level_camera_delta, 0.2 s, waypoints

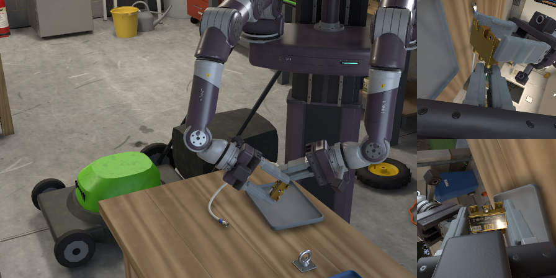R 150 713 1200, 83 53 -18, -54 84 -3, 54. L 172 699 1248, -90 39 20, -41 -91 -3, 10. Camera 818, -1 43 90, 100 2 0

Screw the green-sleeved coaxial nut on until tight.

R500500500499500501490 L498499501503500473490
